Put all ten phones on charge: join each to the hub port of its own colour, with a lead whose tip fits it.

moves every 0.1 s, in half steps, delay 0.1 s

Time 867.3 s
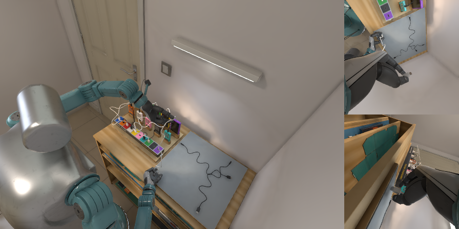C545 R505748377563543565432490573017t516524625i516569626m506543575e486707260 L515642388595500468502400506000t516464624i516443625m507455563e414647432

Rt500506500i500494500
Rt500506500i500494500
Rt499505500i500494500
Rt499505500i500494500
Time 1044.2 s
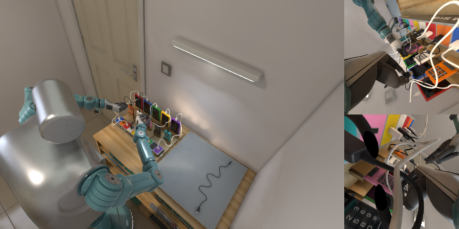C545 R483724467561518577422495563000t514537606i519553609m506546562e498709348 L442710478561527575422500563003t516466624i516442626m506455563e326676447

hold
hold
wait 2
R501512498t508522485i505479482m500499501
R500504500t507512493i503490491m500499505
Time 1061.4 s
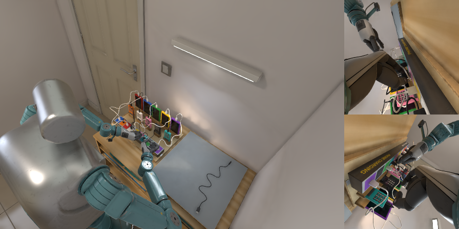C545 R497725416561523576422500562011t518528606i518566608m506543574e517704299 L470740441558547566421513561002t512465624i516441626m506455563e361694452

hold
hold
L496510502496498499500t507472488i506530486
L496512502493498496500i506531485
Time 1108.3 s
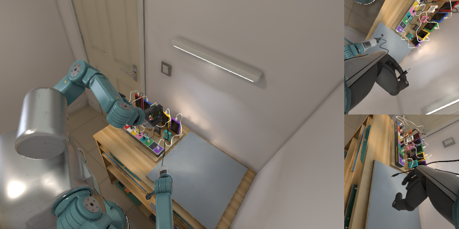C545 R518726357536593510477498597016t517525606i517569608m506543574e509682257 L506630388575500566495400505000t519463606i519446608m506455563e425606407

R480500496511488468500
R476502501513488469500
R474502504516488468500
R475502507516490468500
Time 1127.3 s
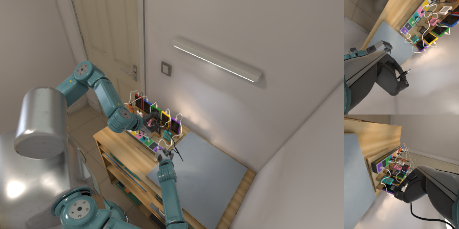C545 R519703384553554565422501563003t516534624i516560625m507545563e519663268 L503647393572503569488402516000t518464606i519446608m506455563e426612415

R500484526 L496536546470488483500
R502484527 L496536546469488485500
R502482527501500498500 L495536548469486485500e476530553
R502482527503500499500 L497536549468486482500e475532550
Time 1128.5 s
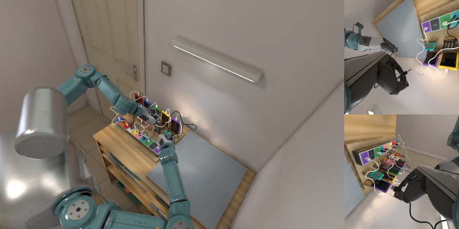C545 R520692401554550567422500563003t516534624i516560625m507545563e523662283 L500671424556531577446444562000t518464606i519446608m506455563e409636447

R502484527503500499500 L495536548470488483500
R502482527 L497536549470488483500
R502484527503500499500 L496536550470488483500
R502484527 L494536550470488483500
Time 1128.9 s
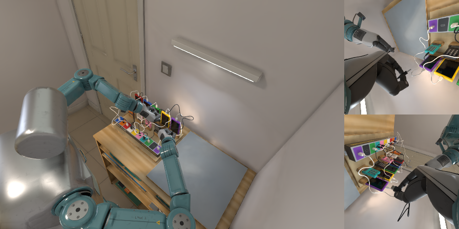C545 R520689406555549568422500563004t516534624i516560625m507545563e523661288 L499679434554541574434466567000t518464606i519446608m506455563e400646453

R502484527503498499500 L495536548470488483500
R503488525 L495538548472488484500
R501498522503500497500 L499542543477490482500
R502510516504500495500 L502548538487492479500
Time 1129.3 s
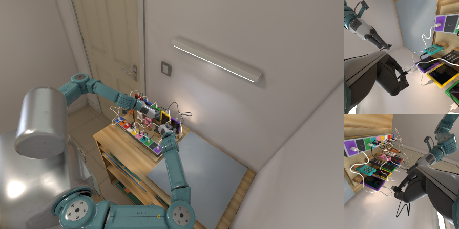C545 R521686412555547569422500562004t516534624i516560625m507545563e523660293 L498687444553550569425489566000t518464606i519446608m506455563e391656457

R500528511507500494500 L505552530500494478500
R501542507509500493500 L507558525512496477500
R501554503510500491500 L509562519518498477500t500490496i503512490e489576485
R500562500510500491500 L510564513520500478500i503513489e491576479
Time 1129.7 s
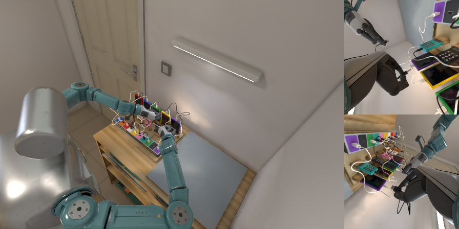C545 R521692414557541571422500562004t516534624i516560625m507545563e523666295 L499699450558540571422500563000t518464606i519446608m506455563e386670456

R498564499512500492500 L508562508519500482500t500491496i503512490
R498562499512500492500 L506558507514500486500t501489495i503513489
R498554499510500491500 L502548505509500493500t501491496i503512490
R500542500507500494500 L502538501
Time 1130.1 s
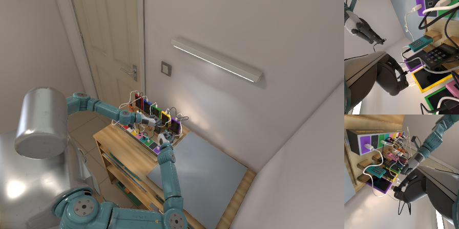C545 R521705414559531574422500562004t516534624i516560625m507545563e519680293 L501711452561525575422502563000t518464606i519446608m506455563e385685451

R501528498506500496500 L500524500503500499500
R501516498 L500516500
R500508500
hold
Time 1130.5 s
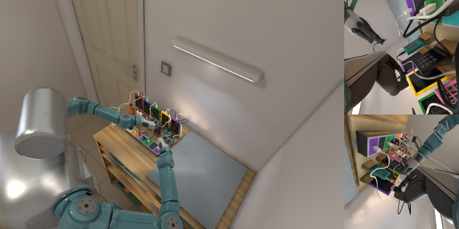C545 R521710414560527575422500562004t516534624i516560625m507545563e516688292 L501716452562523575422502563000t518464606i519446608m506455563e384690449

hold
hold
hold
hold
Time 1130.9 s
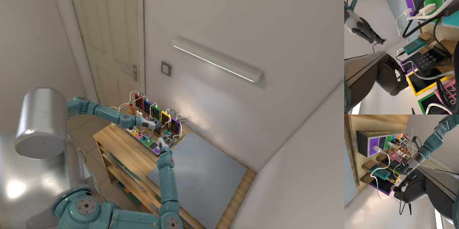C545 R521711414560527575422500562004t516534624i516560625m507545563e516688293 L501716452562523575422502563000t518464606i519446608m506455563e384690449

hold
L498514499510500498500
L496524500519500495500
L496524500515500495500t500490496i503513490
L498516499t500491497i503512491
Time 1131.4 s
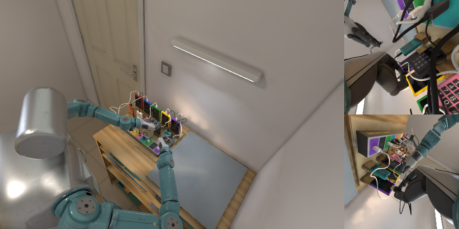C545 R521711414560527575422500562004t516534624i516560625m507545563e516688293 L501719453562516577422498563000t518464606i519446608m506455563e384694447

L500510500
Rt500510497 L500510500
hold
Lt501490495i503513489
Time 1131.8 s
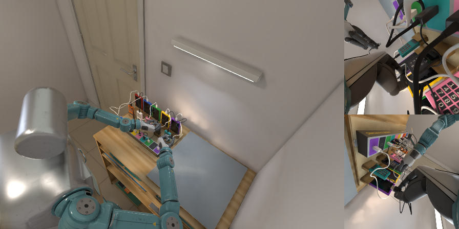C545 R521711414560527575422500562003t516534624i516560625m507545563e516688293 L501721453562515577422498563000t518464606i519446608m506455563e383696445

Lt502487494i504515488
Lt502485492i504517486
Lt502482490i505518484
Lt502480489i505520482
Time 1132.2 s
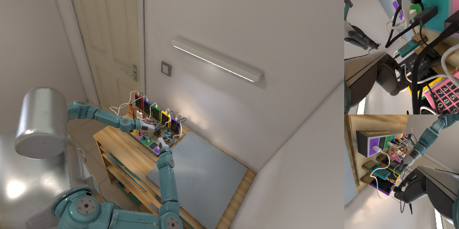C545 R521711414560527575422500562003t515534624i516560625m507545563e516688293 L501721453562515577422498563000t518463606i519446608m506455563e383697445

Lt503478487i506522480
hold
hold
L500504500t502482490i505520483m500499499
L500510500t501486493i504517486m500499498
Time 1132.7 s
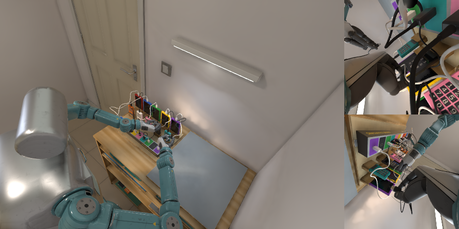C545 R521711414560527575422500562003t515534624i516560625m507545563e516688293 L500721453562515577422498563000t518463606i519446608m506455563e383697445

L500516500499500497500t501490496i503513489
R500500500 L498520499t501489495i503514488
L498522499496500498500t502487493i504516486m500500501
L497524501496498498500t503484491i504518484
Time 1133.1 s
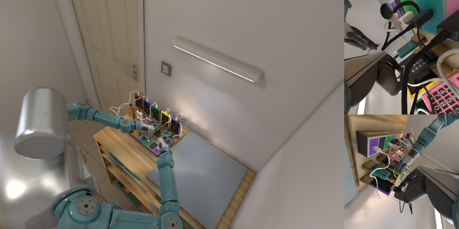C545 R521711414560527575422500562003t515534624i516560625m507545563e516688293 L501722453562514577422500563000t517463606i519446608m506454561e383699443

L497522501497498497500t504479486i504520486
L497520501497500497500t505477484i505521483
Lt505476483i505522482
Li506523481
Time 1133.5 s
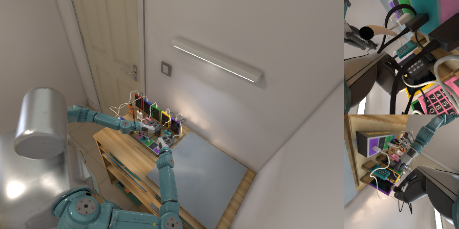C545 R521710414560527575422500562003t515534624i516560625m507545563e516688293 L501724453562513577422503562000t516463606i519446608m506454562e382701442

hold
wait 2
L498510499t505479485i505521483m500501501
L500504500t504489492i503511491m500501504
Lt503501499i500497498m500501506
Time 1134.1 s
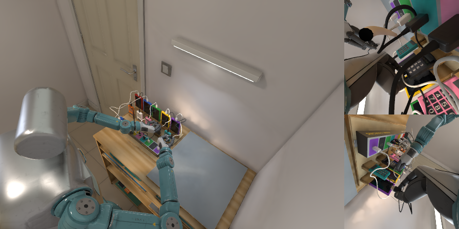C545 R521711414560527575422500562003t515534624i516560625m507545563e516688293 L501724453562514577422503563000t515462606i519446608m506455563e382701442

L500502500499500502500t502507501i499492499m500501507
L500494500496500505500t502508502i499491500
L501480503492500510500t501506501
L500478504490500513500t500502500i500498501m500500502
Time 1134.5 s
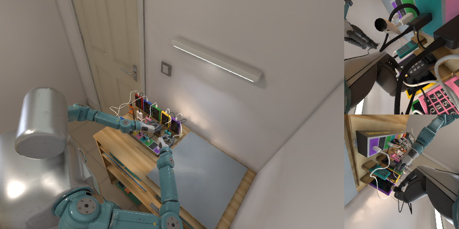C545 R521711414560527575422500562003t515534624i516560625m507545563e516688293 L501722453562519576422502562008t518469607i518437608m506456570e383697445

L500480504490500513500t500499499m500500502
L499488502494500508500i500501500m500500504
hold
hold
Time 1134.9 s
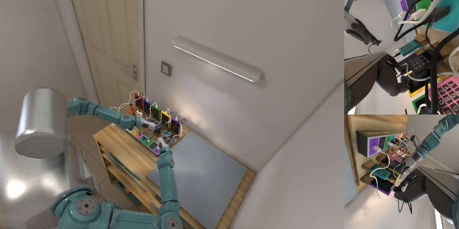C545 R521711414560527575422500562003t515534624i516560625m507545563e516688293 L500720454560526576422500562007t518469606i518437608m506456573e384691448

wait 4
L497496497t500503501i500497500
L495492491
R500496500 L488482486497500501500
R498490499497500501500 L484474480496500505500
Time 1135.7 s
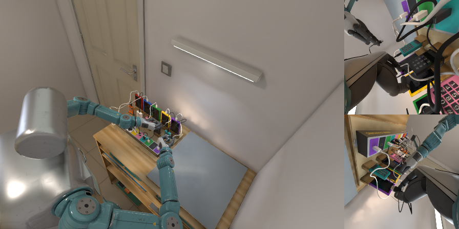C545 R521711414560527575422500562003t515534624i516560625m507545563e516688293 L500719453560526575422500562010t518471607i518435608m506456574e384691449

R497476497494502504500 L483462478491500507500
R495462496490502509500 L483450478487500510500e500444526
R494450493486500512500 L484444480481500514500
R492444494481500514500 L485442483477500519500
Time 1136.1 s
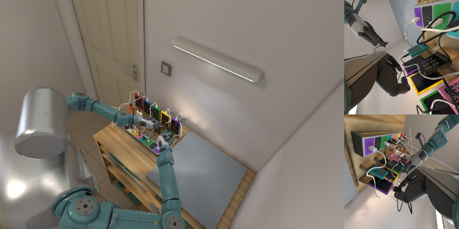C545 R520706414559532574422500563003t515534624i516560625m507545563e518683293 L496711448559533574422500562011t518471607i518434608m506456574e383683453

R487448501480500516500 L479450487479502519500
R482458507477502519500 L473460493481502514500
R473474517474500520500 L462474497487500510500
R469488526474500521500 L455482499491500507500
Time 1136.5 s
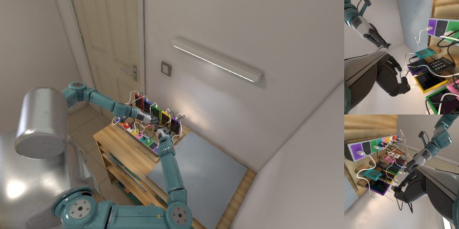C545 R517696413555549568422500563003t515534624i516560625m507545563e522667296 L492701445554550567422500563011t518471607i518434608m506456574e382670457

R467502532474500521500 L450492501
R464510535471500523500 L446498504
R461514536471500523500 L444500505
R461514536473500523500 L444500505
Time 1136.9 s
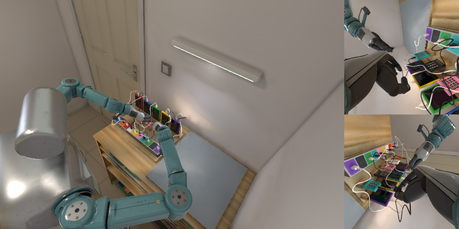C545 R510696419546569556422500563003t515534624i516560625m507545563e522659309 L481699445553555565422500563011t518471607i518434608m506456574e372667459

R461520531476500520500 L447504502503500499500
R462528523483500515500e483498547 L452510500503500497500
R463542506 L461522499506500496500
R466554492503500497500 L470532498509500493500
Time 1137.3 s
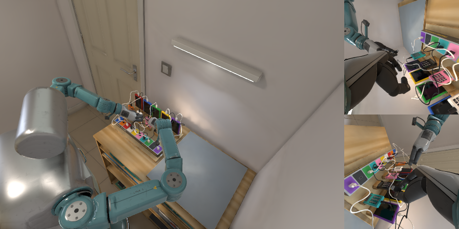C545 R501701425534584542422500563003t515534624i516560625m507545563e518658322 L470700446553553566422500563011t518471607i518434608m506456574e360666458

R466572477514500488500 L483542495513500490500
R468580467522500483500 L488548493514500488500
R472580469526498480500 L492554492514500488500
R480576476527496477500 L493556491516498487500e495544485
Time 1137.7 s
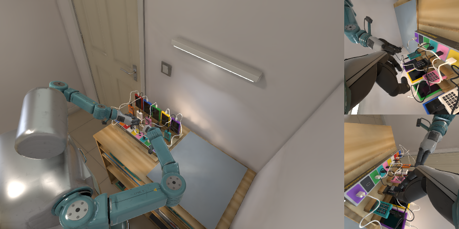C545 R493718421541576551422500563003t515534624i516560625m507545563e518670316 L465710445557543570422500563011t518471607i518434608m506456574e354675455

R491568490527496477500 L493554491516500487500
R503560499525494478500 L494552493516500487500
R508548506519494480500 L494546493514500488500
R511538509516494483500 L496536494512500492500
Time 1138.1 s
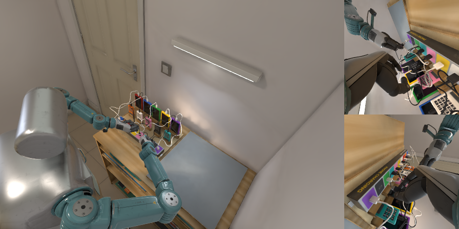C545 R492730419549560563420501561003t515534624i516560625m507545563e514685310 L464719443560531574422500563011t518471607i518434608m506456574e354682452

R508526508512496488500 L498524495509500495500
R506514507508498492500 L499516497506500496500
R503506503 L498508499
hold
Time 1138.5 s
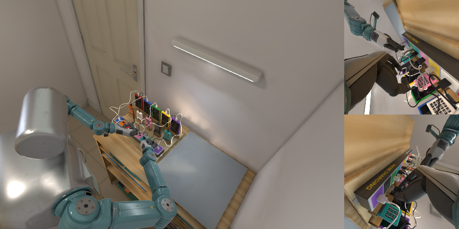C545 R494735421552549569419504559003t515534624i516560625m507545563e511692308 L463725442561523576422500563011t518471607i518434608m506456574e353688449

hold
R500500500
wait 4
R500510500506498507500
R502518501510496513500
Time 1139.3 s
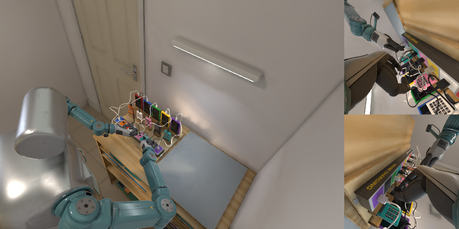C545 R494736421552549570419503558003t515534624i516560625m507545563e510694308 L463725442561523576422500563011t518471607i518434608m506456574e353688449

R503518499509496510500
R501512498506498507500
R501510498504500506500
R503508499506500507500
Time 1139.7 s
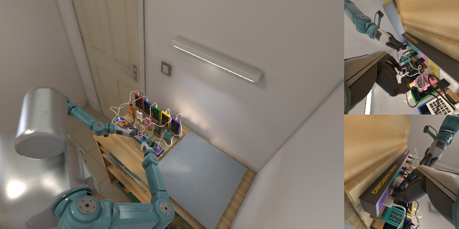C545 R494739421547549574418494557003t515534624i516560625m507545563e508697306 L463725442561523576422500563011t518471607i518434608m506456574e353688449

hold
R501504498501500503500t503509498
R501504498
hold
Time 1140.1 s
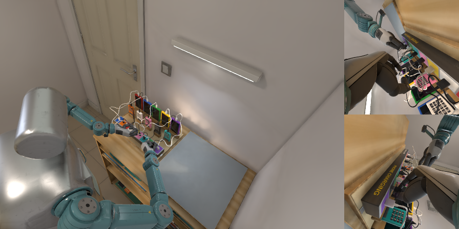C545 R494739421546548575418490556003t514534624i516560625m507545563e508698305 L463725442561523576422500563011t518471607i518434608m506456574e353688449

hold
hold
R498506499498500499500t503516495i503485495
R497506501t504524490i504477490
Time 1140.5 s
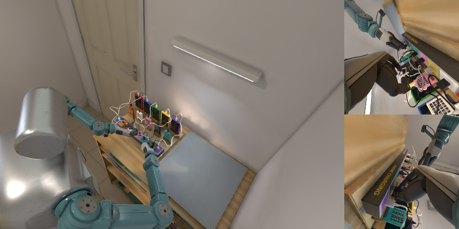C545 R494739421545548575418490556004t515534624i516560625m507545563e508698305 L463725442561523576422500563011t518471607i518434608m506456574e353688449

R497508501496500498500t504524490
R498510499i502476489
R501510498t506522492i498475488
Rt508521492i499474488
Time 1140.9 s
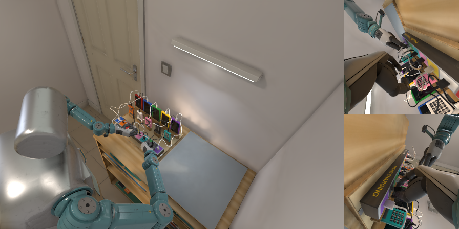C545 R494739422546548575418491556000t512537623i521560625m507545563e508698305 L463725442561523576422500563011t518471607i518434608m506456574e353688449

Rt510522491i503476489
hold
hold
R501508498502500501500
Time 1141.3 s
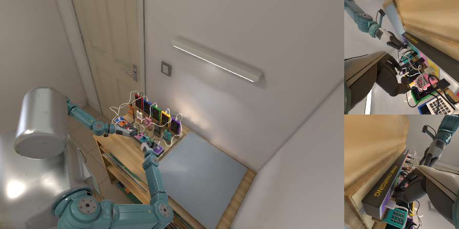C545 R494740421546549575418491556002t512535624i518559625m507545563e508698305 L463725442561523576422500563011t518471607i518434608m506456574e353688449

R501508498503500503500t510524490
R503512499502500505500
R500514500
hold
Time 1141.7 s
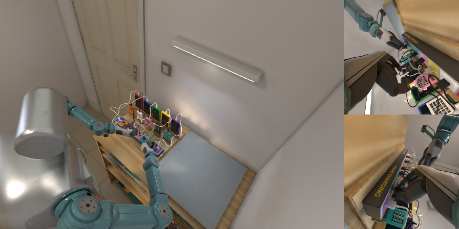C545 R494740421545548576418488556001t513536624i518560625m507545563e507699305 L463725442561522576422500563011t518471607i518434608m506456574e353688449

R499512497
Rt512524490
hold
R499512497499500502500
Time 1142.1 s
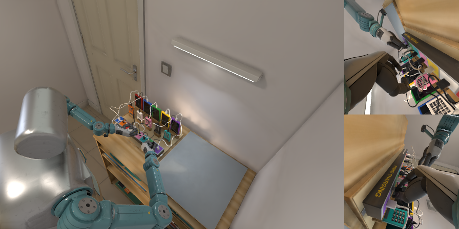C545 R494740421545548576418487556001t513536624i518559625m507545563e507699305 L463725442561522576422500563011t518471607i518434608m506456574e353688449

R499512497501500507500
R499514497502500510500
R496514498502500510500t513524490
R496514498501500507500
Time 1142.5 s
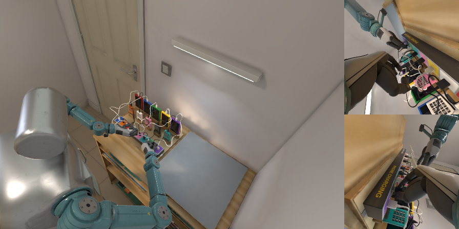C545 R494740421543547577419483556002t513536624i518559625m507545563e506700304 L463725442561522576422500563011t518471607i518434608m506456574e353688449

R496514498500500504500
hold
hold
R496514500498500504500t515530485i504471485
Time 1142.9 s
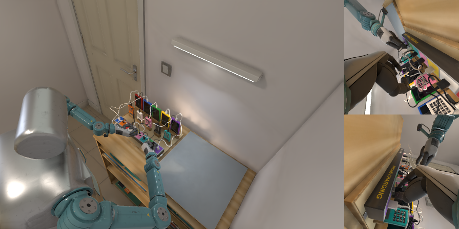C545 R494740421542547578419480555002t513535624i518559625m507545563e506701303 L463725442561522576422500563011t518471607i518434608m506456574e353688449

R496514500500500506500t515532484i504469484
R494514500502500505500i505470484
R492514499500500504500i506471486
hold
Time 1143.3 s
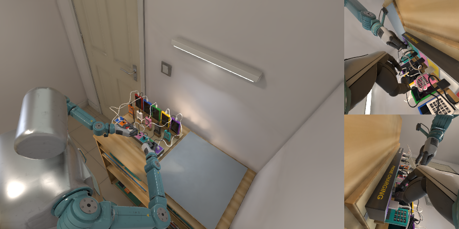C545 R494740421541547578420478555002t513535624i516559625m507545563e505702303 L463725442561522576422500563011t518471607i518434608m506456574e353688449

hold
Rt516533483
hold
hold
